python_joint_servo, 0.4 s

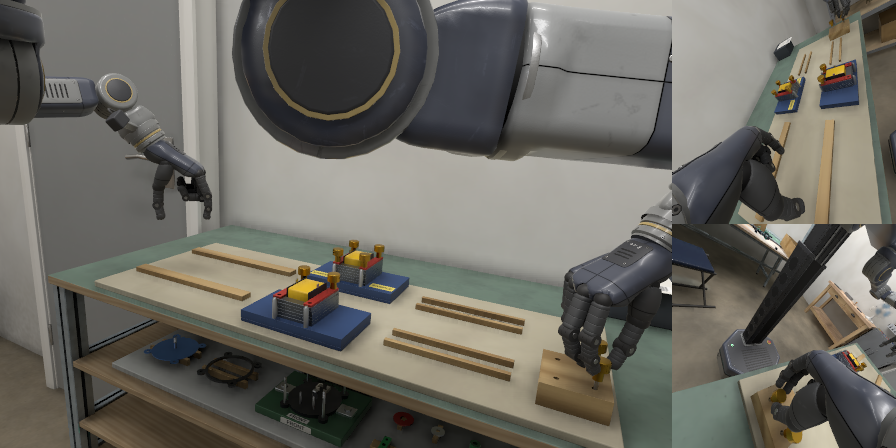R joints 67 85 -99 64 119 -106 -131, 386 -402 80, -2 3 -100, -64 77 4, 19, tips 15 30 125, 23 65 125, 6 64 125, -10 40 66, -21 39 60. L joints 84 84 -88 102 106 -62 -36, 435 298 145, 0 -1 -100, -64 77 0, 46, tips 15 -5 125, 15 -88 126, 7 -43 74, -10 -40 66, -22 -39 60. Torso joints 561. Base. Camera -157 -336 329, 86 45 -23, 47 -88 4
right.servo_j([1.176, 1.481, -1.732, 1.124, 2.068, -1.849, -2.290])
right.gripper.move(0.019)
right.move_thumb(0.015, 0.030, 0.125)
right.move_index(0.023, 0.065, 0.125)
right.move_middle(0.006, 0.064, 0.125)
right.move_ring(-0.010, 0.040, 0.066)
right.move_little(-0.021, 0.039, 0.060)
left.servo_j([1.458, 1.474, -1.527, 1.781, 1.854, -1.090, -0.633])
left.gripper.move(0.046)
left.move_thumb(0.015, -0.005, 0.125)
left.move_index(0.015, -0.088, 0.126)
left.move_middle(0.007, -0.043, 0.074)
left.move_ring(-0.010, -0.040, 0.066)
left.move_little(-0.022, -0.039, 0.060)
torso.move(0.561)
base.move(0.000, 0.000, 0.000)

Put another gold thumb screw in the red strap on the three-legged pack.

right.gripper.move(0.000)
right.move_thumb(0.015, 0.035, 0.124)
right.move_index(0.024, 0.060, 0.125)
right.move_middle(0.007, 0.059, 0.124)
right.move_little(-0.021, 0.040, 0.060)
left.gripper.move(0.045)
left.move_little(-0.021, -0.039, 0.060)
